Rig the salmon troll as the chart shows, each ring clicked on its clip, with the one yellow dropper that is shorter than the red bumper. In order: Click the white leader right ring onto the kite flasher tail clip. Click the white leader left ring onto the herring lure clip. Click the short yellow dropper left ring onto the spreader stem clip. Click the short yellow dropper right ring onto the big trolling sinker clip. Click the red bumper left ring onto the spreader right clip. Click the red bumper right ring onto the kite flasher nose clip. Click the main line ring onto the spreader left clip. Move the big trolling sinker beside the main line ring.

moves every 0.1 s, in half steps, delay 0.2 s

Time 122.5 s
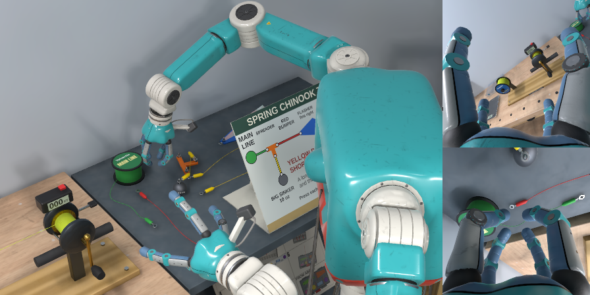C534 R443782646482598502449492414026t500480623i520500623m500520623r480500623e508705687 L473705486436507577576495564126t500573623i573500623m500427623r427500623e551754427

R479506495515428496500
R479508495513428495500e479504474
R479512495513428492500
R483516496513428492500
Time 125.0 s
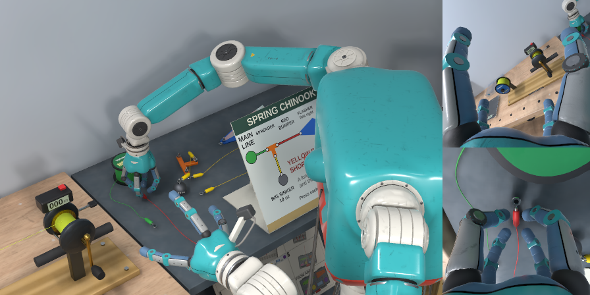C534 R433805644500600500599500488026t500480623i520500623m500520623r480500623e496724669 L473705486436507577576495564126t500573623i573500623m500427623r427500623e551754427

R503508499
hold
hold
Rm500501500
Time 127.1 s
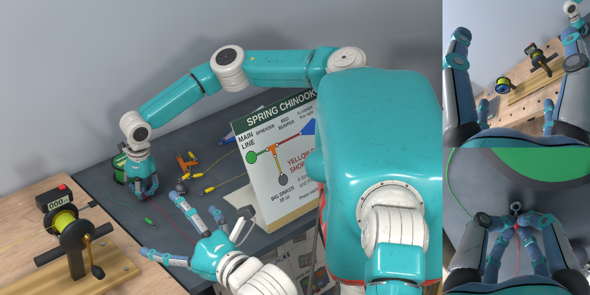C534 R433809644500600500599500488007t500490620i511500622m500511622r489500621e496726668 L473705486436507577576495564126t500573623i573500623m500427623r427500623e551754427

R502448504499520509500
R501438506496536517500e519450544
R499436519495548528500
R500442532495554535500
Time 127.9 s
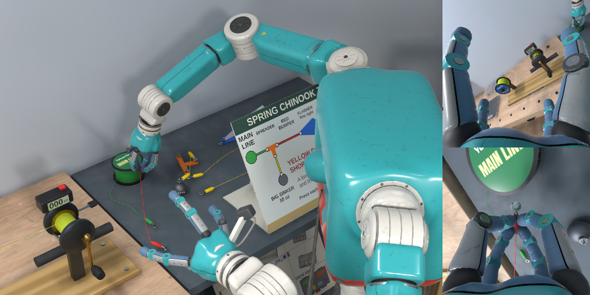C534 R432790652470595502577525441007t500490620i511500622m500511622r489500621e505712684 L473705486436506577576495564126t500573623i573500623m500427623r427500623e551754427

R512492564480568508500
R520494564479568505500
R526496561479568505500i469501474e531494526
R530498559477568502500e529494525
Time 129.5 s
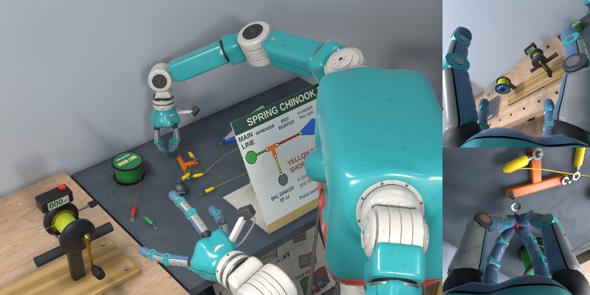C534 R448801685503598479439485422007t500490620i511500622m500511621r489500621e514722693 L473705486436507577576495564126t500573623i573500623m500427623r427500623e551754427

Ri469501474r531501475
Ri469501474r531501475
Ri469501474r531501475
Ri469501473r531501474
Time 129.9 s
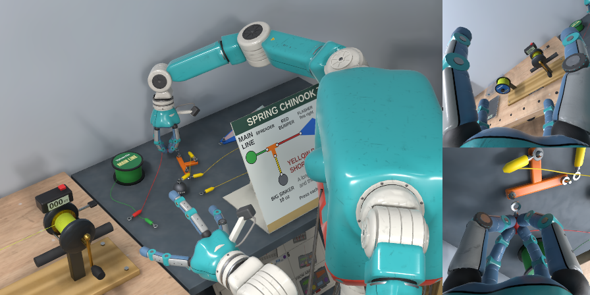C534 R448801685503598479440485422007t500490620i511500622m500511621r489500621e514722692 L473705486436507577576495564126t500573623i573500623m500427623r427500623e551754427

R504500501
R509504501i469501473r531501474
R511508502t500517490i469501473r531501474
R506508502i469501473r531501474
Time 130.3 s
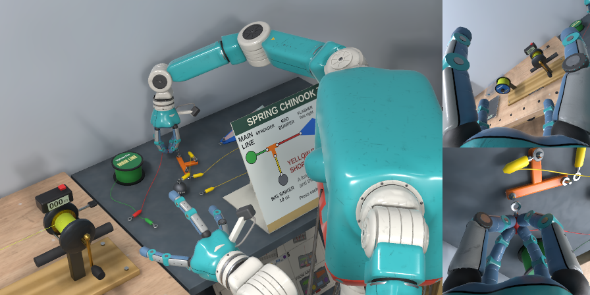C534 R449801685503598479440485422007t500490620i511500622m500511621r489500621e514722693 L473705486436507577576495564126t500573623i573500623m500427623r427500623e551754427

R503508499i469501473r531501474
R501508498i469501473r531501474
R500510500i469501473r531501474
R502512501i469501473r531502474
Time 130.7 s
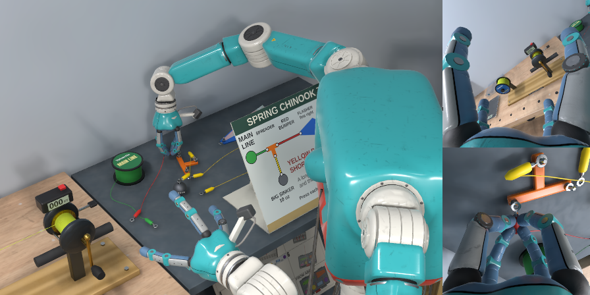C534 R450804686503598479440485422007t500490620i511500622m500511621r489500621e515723693 L473705486436507577576495564126t500573623i573500623m500427623r427500623e551754427

R502508501i469502473r531502474
Ri469502473r531502474
Ri469502473m500469473r531502474
Ri469502473r531502474
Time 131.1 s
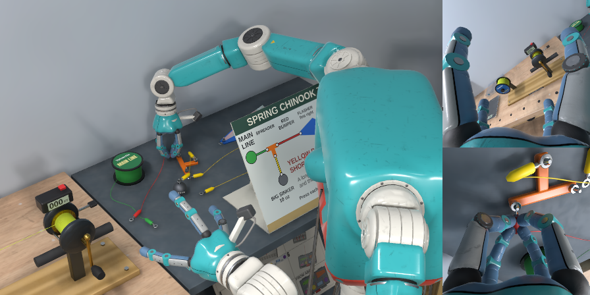C534 R449806686503598479440485422007t500490620i511500622m500511622r489500621e514725692 L473705486436507577576495564126t500573623i573500623m500427623r427500623e551754427

Ri469502473r531502474
Rt500516490i469502473r531502474
Ri469502473r531502474
Ri469502473r531502474
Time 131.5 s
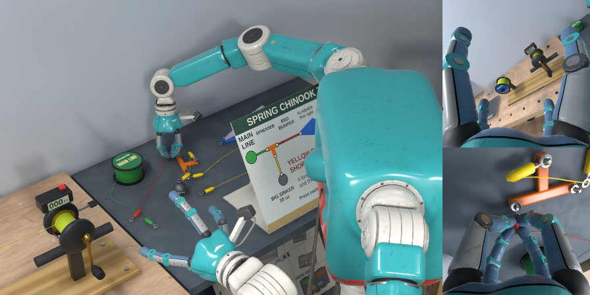C534 R449806686503598479440485422007t500490620i511500622m500511621r489500621e514725692 L473705486436507577576495564126t500573623i573500623m500427623r427500623e551754427

Ri469502473r531502474
Ri469502473r531502474
Ri469502473r531502474
Ri469502473r531502474
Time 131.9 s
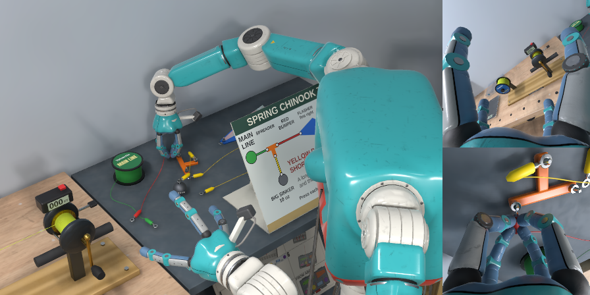C534 R449806686503598479440485422007t500490620i511500622m500511621r489500621e514725692 L473705486436507577576495564126t500573623i573500623m500427623r427500623e551754427

Ri469502473r531502474
Ri469502473r531502474
Ri469502473r531502474
Ri469502473r531502474
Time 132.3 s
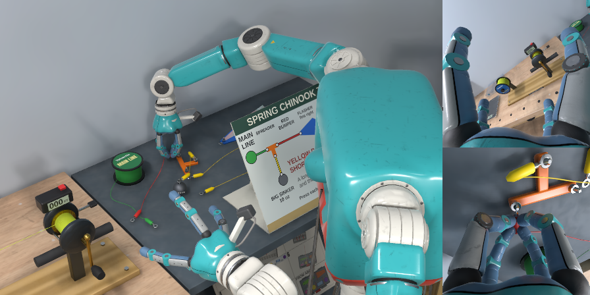C534 R449806686503598479440485422007t500490620i511500622m500511621r489500621e514725692 L473705486436507577576495564126t500573623i573500623m500427623r427500623e551754427

Ri469502473r531502474
Ri468502473r531502474
Ri468502472r531502474
Ri468502472r531502474
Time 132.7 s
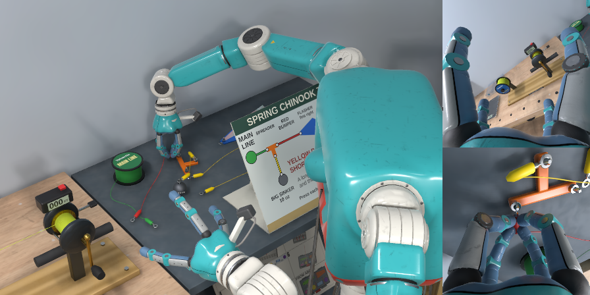C534 R449806686503598479440485422007t500490620i511500622m500511621r489500621e514725692 L473705486436507577576495564126t500573623i573500623m500427623r427500623e551754427

Ri468502472r531502474
Ri468502472r531502474
Ri468502472r531502474
Ri468502472r531502474
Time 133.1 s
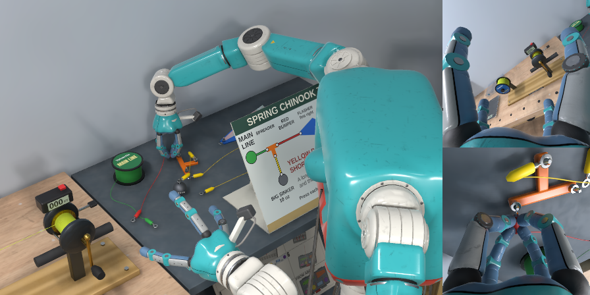C534 R449806686503598479440485422007t500490620i511500622m500511621r489500621e514725692 L473705486436507577576495564126t500573623i573500623m500427623r427500623e551754427

Ri468502472r531502474
Ri468502472r531502474
Ri468502473m499468473r531502474
Ri468502473m499468473r531502474
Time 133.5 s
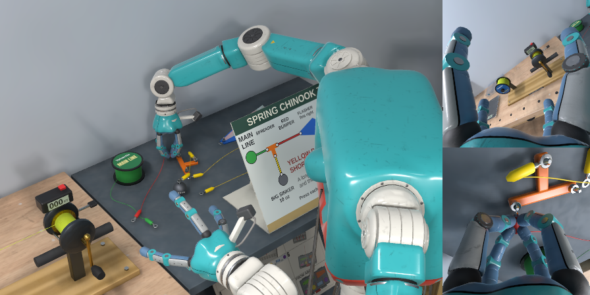C534 R449806686503598479440485422007t500490620i511500622m500511621r489500621e514725692 L473705486436507577576495564126t500573623i573500623m500427623r427500623e551754427

Ri468502472m499468473r531502474
Ri468502472m499468473r531502474
Ri468502472r531502474
Rt500515491i468502472r531503474
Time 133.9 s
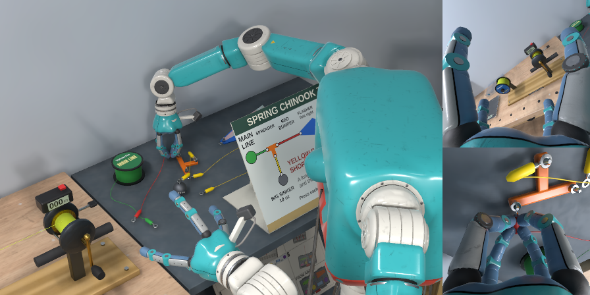C534 R449806686503598479440485422007t500490620i511500622m500511622r489500621e514725692 L473705486436507577576495564126t500573623i573500623m500427623r427500623e551754427

Ri468502472r531503474
Ri468502472r531503474
Ri468502472m499468472r531503474
Ri468503472m499468472r531503474
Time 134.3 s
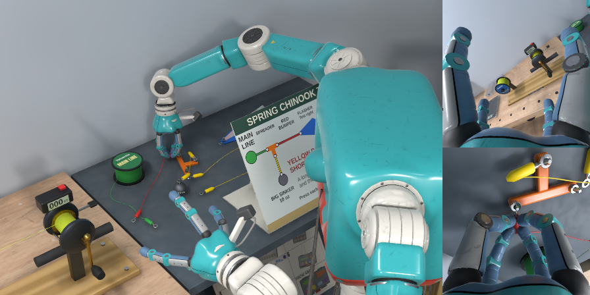C534 R449806686503598479440485422007t500490621i511500622m500511622r489500621e514725692 L473705486436507577576495564126t500573623i573500623m500427623r427500623e551754427

Ri468503472m499468472r531503474
Ri468503472m499468472r531503474
Ri468503472m499468472r531503474
Ri468503472m499468472r531503474
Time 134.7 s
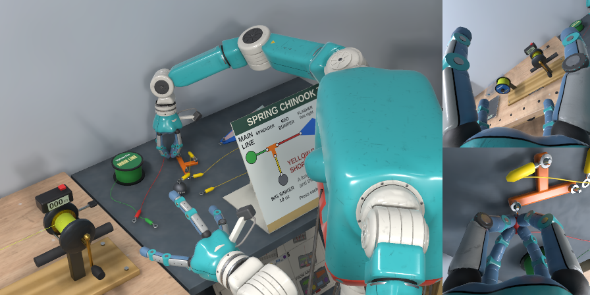C534 R449806686503598479440485422007t500490621i511500622m500511621r489500621e514725692 L473705486436507577576495564126t500573623i573500623m500427623r427500623e551754427

Ri468503472m499468472r531503474
Ri468503472m499468472r531503474
Ri468503472m499468472r532503474
Ri468503472m499468472r532503474
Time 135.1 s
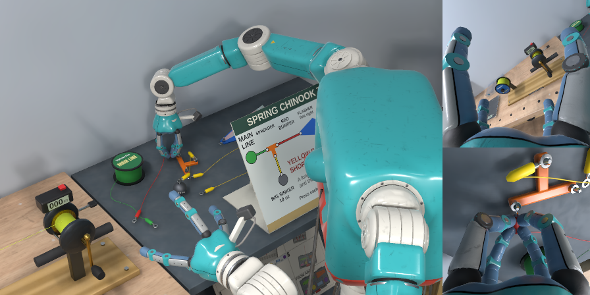C534 R449806686503598479440485422007t500490621i511500622m500511621r489500621e514725692 L473705486436507577576495564126t500573623i573500623m500427623r427500623e551754427

R503502499499500504500t500518488i466502467m499465467r534502469
R503506499498500511500i465502466m499465466r535502468
R504510501498500518500i465502466m499465466r535502467
R504514501498500521500i465502466m499465466r535502467
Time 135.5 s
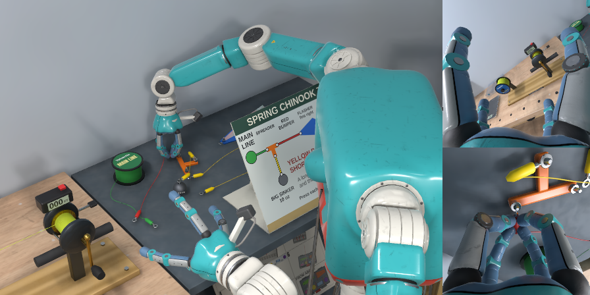C534 R449806686502598479440484422007t500490620i510500621m500511622r489500621e515725693 L473705486436507577576495564126t500573623i573500623m500427623r427500623e551754427

R504518501498500518500i465502467r535502468
R504520501499500516500i466502468m499465466r535502467e519498515
R504520501498500513500i466502469m499465466r535502467e518500512
R504520501498500511500t500523483i467500472m500466469r535500469
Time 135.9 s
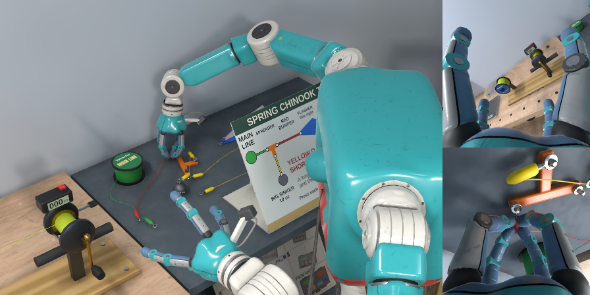C534 R450806686489597477442475422007t500490620i510500620m500510621r489500622e520724697 L473705486436506577576495564126t500573623i573500623m500427623r427500623e551754427

hold
hold
R502518501501500498500
R500512500503500488500
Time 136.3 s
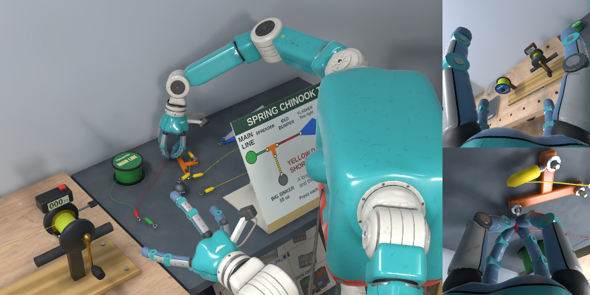C534 R450806686484596476443471423007t500490620i510500620m500510622r489500622e523723699 L473705486436506577576495564126t500573623i573500623m500427623r427500623e551754427

R500504500503500481500
R498494499502500482500
R500488500502500489500
R500490500i466500469m500466468r535500468
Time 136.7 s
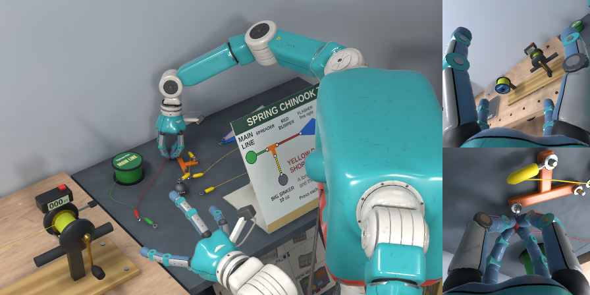C534 R450806686495597477441479422007t500490620i510500621m500510622r489500622e519723696 L473705486436507577576495564126t500573623i573500623m500427623r427500623e551754427

hold
hold
R500496500
hold
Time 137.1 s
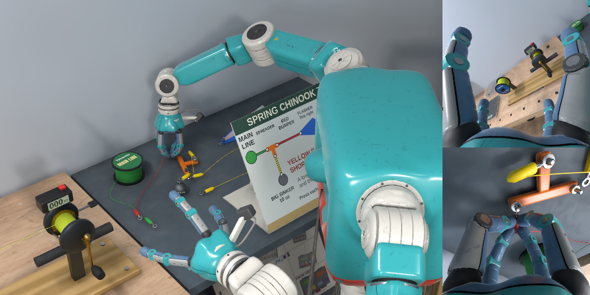C534 R450805686497598478440481422007t500491620i510500621m500510622r489500622e517723695 L473705486436507577576495564126t500573623i573500623m500427623r427500623e551754427

hold
R501496498
Rt500521484i466500467
R503496499
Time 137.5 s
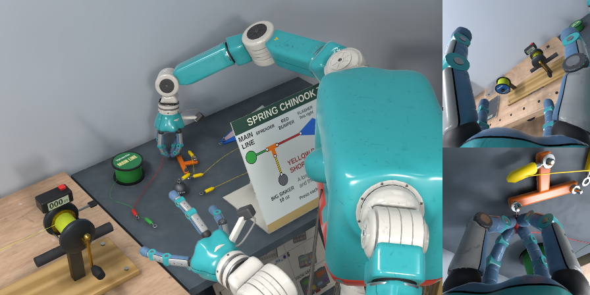C534 R449805686497598478440481422007t500491620i510500621m500510622r489500622e517723695 L473705486436507577576495564126t500573623i573500623m500427623r427500623e551754427

hold
hold
hold
hold
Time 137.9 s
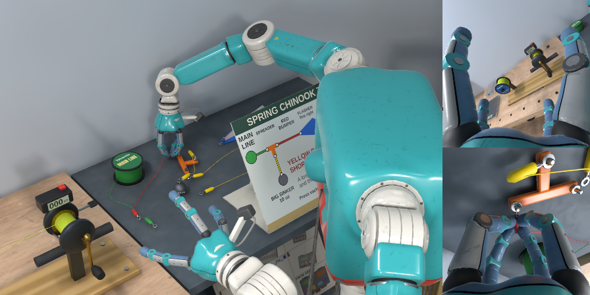C534 R450805686497598478440481422007t500490620i510500621m500510622r489500622e518723695 L473705486436507577576495564126t500573623i573500623m500427623r427500623e551754427

hold
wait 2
R502498504500508500500
R502498508500518500500t500521485i465500466m500466469r534500469
R503496514500528500500
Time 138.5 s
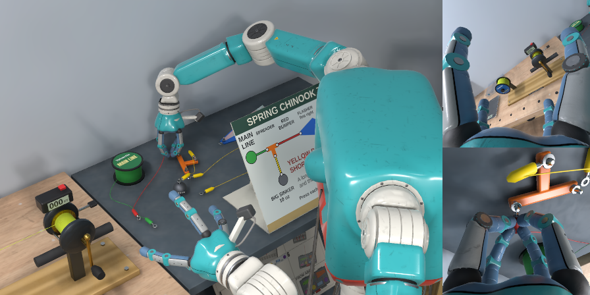C534 R450805686497598478440481423007t500490620i510500621m500510622r489500622e518723695 L473705486436507577576495564126t500573623i573500623m500427623r427500623e551754427

R505496518500532500500
R507498519500534500500
R508498517500534500500
R510498517500536500500
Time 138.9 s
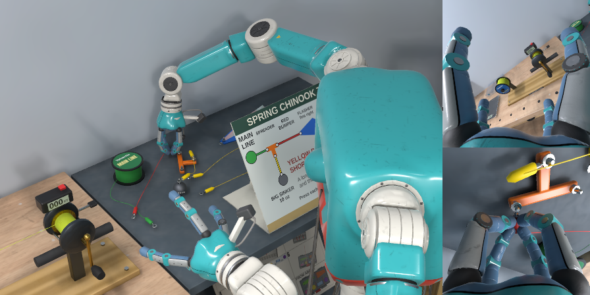C534 R450805689493598479425481437007t500490620i510500621m500510622r489500622e520722697 L473705486436507577576495564126t500573623i573500623m500427623r427500623e551754427

R510498517500536500500e512486511
R510498517500534500500
R510496517500534500500
R513498516500534500500i465500464
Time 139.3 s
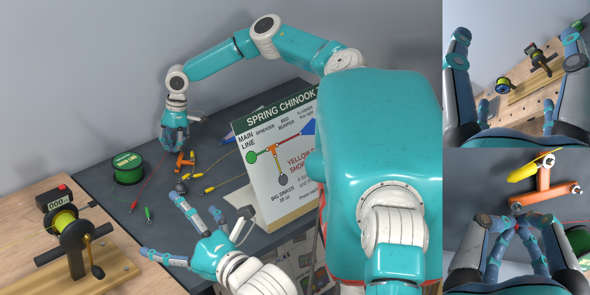C534 R452805692488598482411481458007t500490620i510500621m500510622r489500622e523720699 L473705486436507577576495564126t500573623i573500623m500427623r427500623e551754427

R513498513499530502500
R512498511499524502500
R509496508500520500500
hold
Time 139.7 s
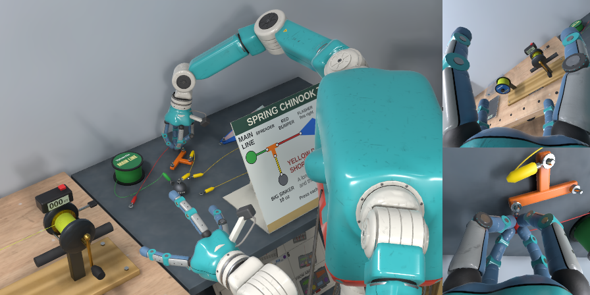C534 R454805695483597485404481480007t500490620i510500621m500510622r489500622e526718702 L473705486436507577576495564126t500573623i573500623m500427623r427500623e551754427

R502496501
R502498501
hold
hold
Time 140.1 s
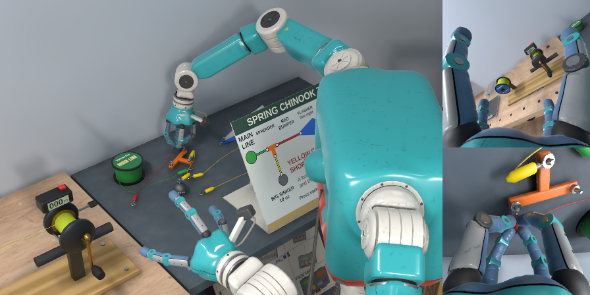C534 R454805696483598486403481487007t500490620i510500621m500510622r489500622e527717702 L473705486436507577576495564126t500573623i573500623m500427623r427500623e551754427

hold
hold
Rt500520486i464500463r534501470
hold
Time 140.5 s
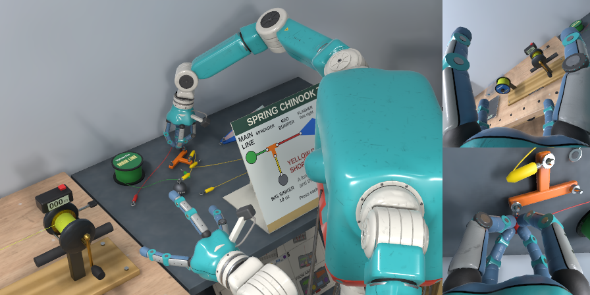C534 R454805696483598486403481487007t500490620i510500621m500510622r489500622e527717702 L473705486436507577576495564126t500573623i573500623m500427623r427500623e551754427

hold
hold
hold
hold
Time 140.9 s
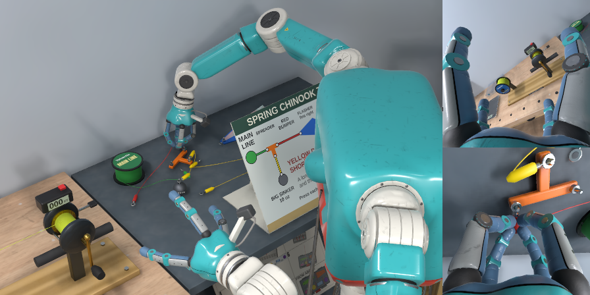C534 R454805696483598486403481487007t500490620i510500621m500510622r489500622e527717702 L473705486436507577576495564126t500573623i573500623m500427623r427500623e551754427

hold
hold
Ri464501462m500467470r534501470
hold
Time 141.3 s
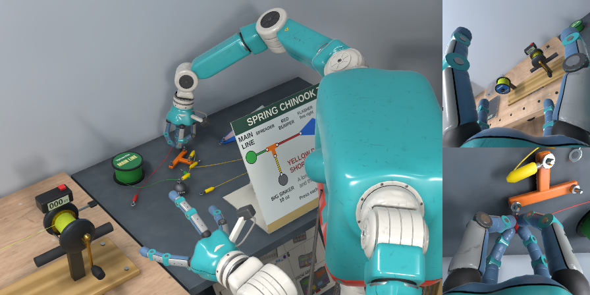C534 R454805696483598486403481487007t500490620i510500621m500510622r489500622e527717702 L473705486436507577576495564126t500573623i573500623m500427623r427500623e551754427

hold
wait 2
R500500500
R500504500t500514492i471501475m500475482r525501482
Rt500505497i489500493m500491495r510500495
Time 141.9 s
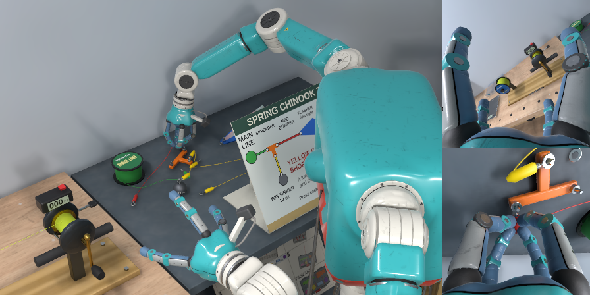C534 R454805696483598486403481487007t500490620i510500621m500510622r489500622e527717702 L473705486436507577576495564126t500573623i573500623m500427623r427500623e551754427

Rt500499500i501500500m500501500r499500500
Rt500498500i502500500m500502500r498500500
R503498499t500498500i503500500m500503500r497500500
Rt500498500
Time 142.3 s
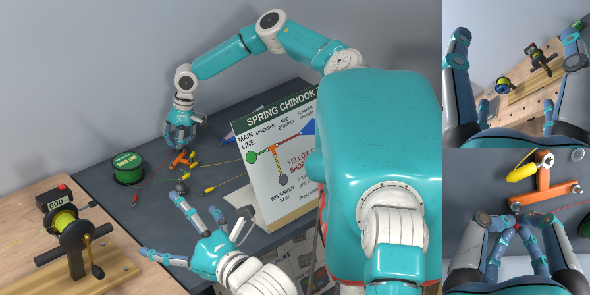C534 R454806696483598486403481487010t500489620i512500622m500512622r488500622e527718702 L473705486436507577576495564126t500573623i573500623m500427623r427500623e551754427

Ri502500500m500502500r498500500
hold
Ri501500500
hold
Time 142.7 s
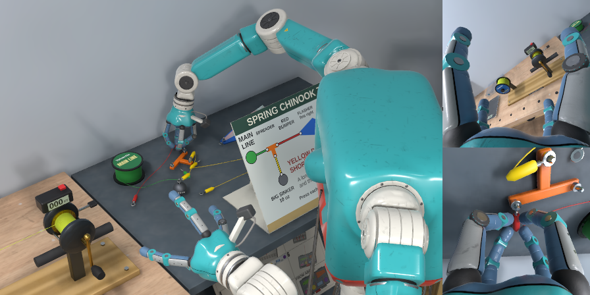C534 R454806696483598486403481487015t500486620i514500621m500514622r485500622e527718702 L473705486436507577576495564126t500573623i573500623m500427623r427500623e551754427

R500494500
R500478500500502500500i501500500
R499458497503506499500
R495440482512516503500t500499501i503500501m500503500r497500500
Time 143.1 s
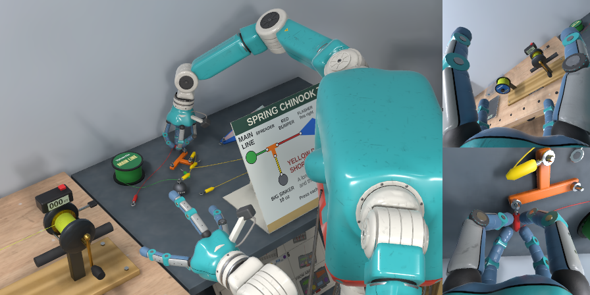C534 R454805696483598486403481487016t500486620i515500621m500515622r485500622e527718702 L473705486436507577576495564126t500573623i573500623m500427623r427500623e551754427

R487434462522526510500t500497501i503500501m500504500e504444501
R475446440524534518500t500496502i503500501m500504501r497500501e488454492
R467466420522538525500t500496502i503500501r498500501e478478485
R460480405508544524500r498500501e461512479
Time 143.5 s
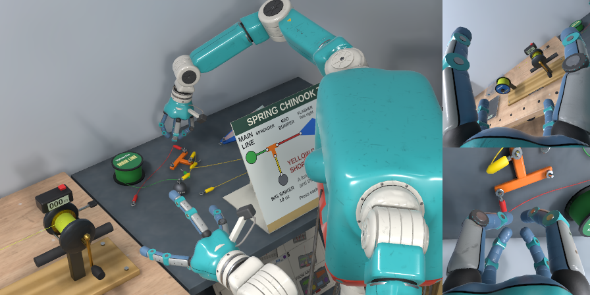C534 R452793691477597500403477498020t500484621i517500622m500517622r482500622e529709703 L473705486436506577576495564126t500573623i573500623m500427623r427500623e551754427

R454488397488550518500m500501500
R449492390474554514500t500499500
R450500389470554509500
R449500393472552495500
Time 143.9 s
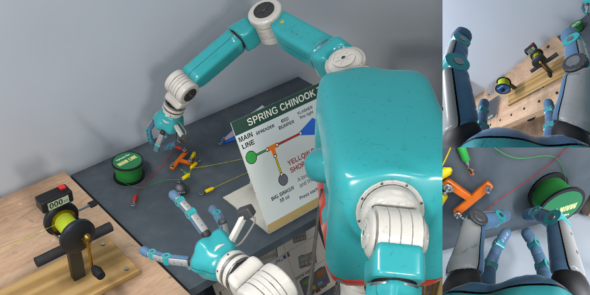C534 R443790671465593510412463530025t500481623i520500623m500519623r481500623e521709699 L473705486436507577576495564126t500573623i573500623m500427623r427500623e551754427

R450504399472548477500
R456512412479540464500e419526402
R465522430486530459500
R479532452493522464500
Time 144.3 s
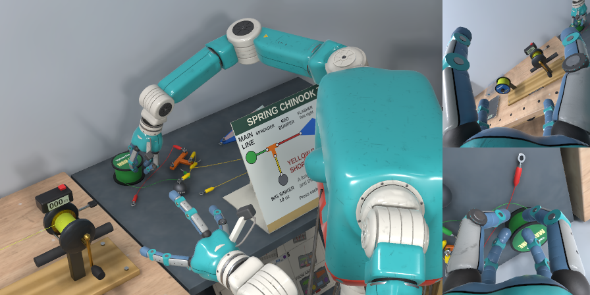C534 R432791648477597503428481566026t500480623i520500623m500520623r480500623e506716686 L473705486436507577576495564126t500573623i573500623m500427623r427500623e551754427

R492540476497518476500
R499530494501512488500
R501512503
hold
